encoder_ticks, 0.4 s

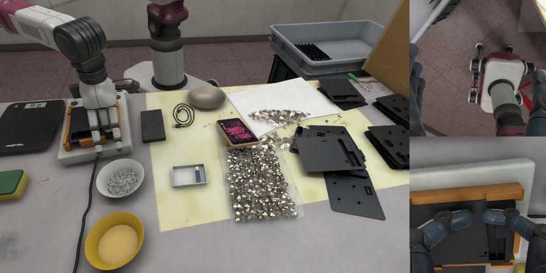R joints 123 115 70 120 82 90 -135, 326 -561 60, -3 1 -100, 78 -63 -3, 10, tips 0 -15 129, 23 102 129, 0 13 131, -23 102 129. L joints 149 47 75 110 121 96 -29, 500 210 323, 0 0 -100, 0 -100 0, 126, tips 0 76 145, 23 -74 147, 0 -74 147, -23 -74 147. Torso joints 120. Camera 787 -799 489, -38 59 -72, 82 57 4
3452,3359,2847,3408,2983,3074,508,10,0,-15,129,23,102,129,0,13,131,-23,102,129,3740,2582,2902,3303,3426,3135,1721,126,0,76,145,23,-74,147,0,-74,147,-23,-74,147,120

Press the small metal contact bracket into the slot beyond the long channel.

3451,3358,2842,3406,2981,3069,508,13,0,-15,129,23,102,129,0,16,133,-23,102,129,3740,2581,2902,3303,3426,3135,1721,126,0,76,145,23,-74,147,0,-74,147,-23,-74,147,120
